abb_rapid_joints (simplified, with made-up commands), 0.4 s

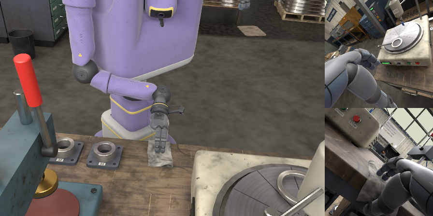R joints 6 9 -45 87 -60 -87 97, 422 -209 -8, 38 -38 -85, 58 -61 53, 66, tips 17 0 105, 26 82 106, 7 82 106. L joints 99 -1 -62 85 55 -112 72, 476 -44 477, -1 0 -100, -100 0 1, 83, tips 17 11 104, 26 -92 107, 7 -92 107. Torso joints 451. Camera 1016 -769 718, -60 56 -57, 65 76 6
T_ROB_R: MoveAbsJ [6.0,9.4,-44.7,86.7,-60.3,-86.7,97.4], v10, fine, tool0;
T_ROB_R: g_MoveTo 66.0;
T_ROB_R: Set_thumb [16.5,0.2,105.5];
T_ROB_R: Set_index [26.3,81.8,106.0];
T_ROB_R: Set_middle [7.2,81.8,106.0];
T_ROB_L: MoveAbsJ [99.5,-0.8,-61.9,85.4,55.3,-112.0,71.6], v10, fine, tool0;
T_ROB_L: g_MoveTo 82.6;
T_ROB_L: Set_thumb [16.8,10.8,104.2];
T_ROB_L: Set_index [26.3,-91.8,106.5];
T_ROB_L: Set_middle [7.2,-91.8,106.5];
Set_torso [451.2];

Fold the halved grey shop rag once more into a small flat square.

T_ROB_R: MoveAbsJ [6.9,8.6,-43.8,84.6,-59.7,-86.7,97.9], v30, fine, tool0;
T_ROB_R: g_MoveTo 79.6;
T_ROB_R: Set_thumb [16.5,-7.3,105.5];
T_ROB_R: Set_index [26.3,87.9,106.4];
T_ROB_R: Set_middle [7.2,91.4,106.4];
